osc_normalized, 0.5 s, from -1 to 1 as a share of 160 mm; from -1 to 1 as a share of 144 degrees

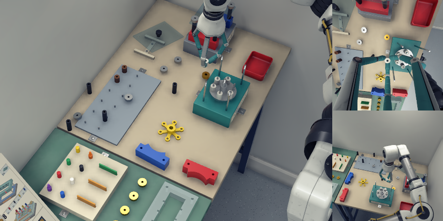R 514 -310 143, 1 0 -100, -96 30 -1, 12, tips 0 -13 198, 10 5 198, -11 6 199. Base. Camera 48 793 1439, 29 -53 -80, -85 -52 4

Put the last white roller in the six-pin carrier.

[-0.480, -0.048, -0.107, -0.001, 0.000, -0.158, 1.00, 0.000, 0.000, 0.000, 0.000, 0.000, 0.000, 0.000, 0.000, 0.000, 0.000, 0.000, 0.000]
